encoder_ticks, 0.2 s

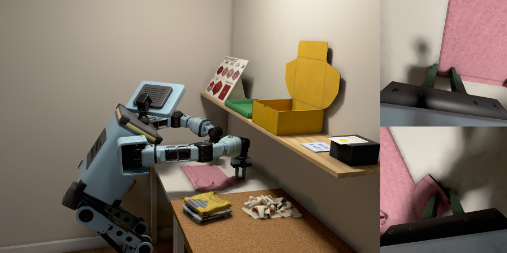R joints 126 12 -98 46 -84 87 -56, 683 -144 814, -1 0 -100, 100 0 -1, 29. L joints 131 19 -104 74 100 -81 -37, 607 105 814, -1 0 -100, -100 1 1, 30. Torso joints 296. Base. Camera -101 -1978 1636, 24 94 -25, 97 -25 1
3483,2182,938,2573,1098,3034,1410,29,3542,2263,869,2889,3189,1121,1624,30,296,0,0,2048

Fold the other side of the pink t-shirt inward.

3481,2189,937,2588,1096,3030,1418,26,3541,2265,868,2897,3187,1123,1629,25,296,0,0,2048
